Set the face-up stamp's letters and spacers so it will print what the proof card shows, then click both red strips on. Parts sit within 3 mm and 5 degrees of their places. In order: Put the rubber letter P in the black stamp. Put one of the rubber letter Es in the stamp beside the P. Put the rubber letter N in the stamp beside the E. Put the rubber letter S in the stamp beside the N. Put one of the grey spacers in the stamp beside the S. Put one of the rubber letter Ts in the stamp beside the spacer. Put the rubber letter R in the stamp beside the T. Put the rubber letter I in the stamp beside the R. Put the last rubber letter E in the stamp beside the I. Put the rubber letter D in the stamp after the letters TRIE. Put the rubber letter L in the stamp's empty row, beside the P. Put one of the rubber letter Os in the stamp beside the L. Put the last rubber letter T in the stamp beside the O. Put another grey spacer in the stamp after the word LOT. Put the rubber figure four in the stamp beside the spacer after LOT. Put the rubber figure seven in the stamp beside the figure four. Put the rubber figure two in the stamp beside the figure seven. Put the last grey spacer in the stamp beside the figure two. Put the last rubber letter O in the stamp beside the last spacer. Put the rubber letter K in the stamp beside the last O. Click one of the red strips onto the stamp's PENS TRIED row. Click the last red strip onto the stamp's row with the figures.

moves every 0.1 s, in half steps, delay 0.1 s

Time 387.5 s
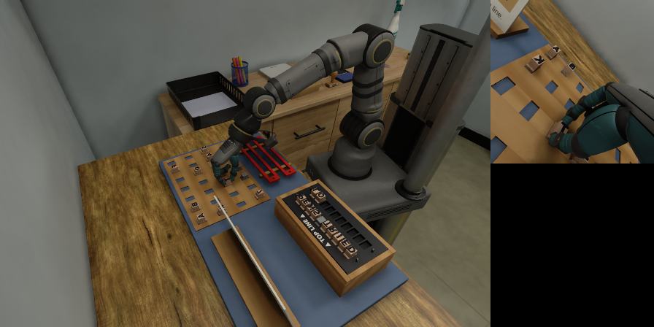C541 R485628383500600500413500451001t518526606i519552605m504528569e575558428

hold
hold
R498482502
R502464500
R517438491500500502500
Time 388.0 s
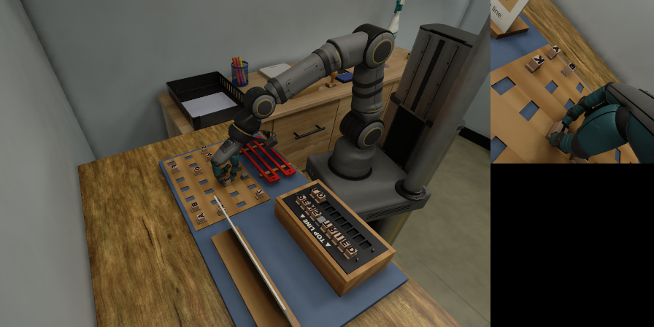C541 R485627383500600500413500451000t518527605i518552605m504528569e576558428

R537426478503502504500
R567428461503502506500
R591438449505502505500
R608450441505502505500
R615456435505502505500
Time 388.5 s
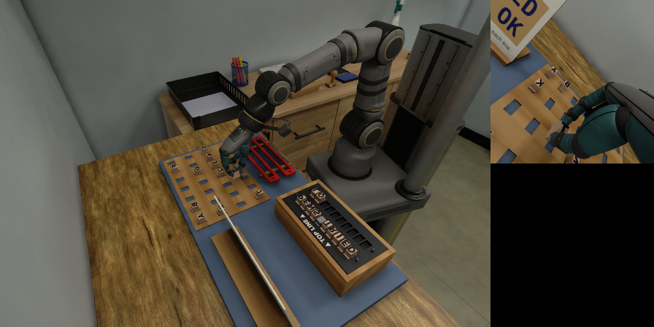C541 R495614377497600502412498452000t518527605i518552605m504528569e586557432

R617458435503502508500
R617458433503502508500
R619462433503502506500
R619468433505502505500
R621480433505502505500
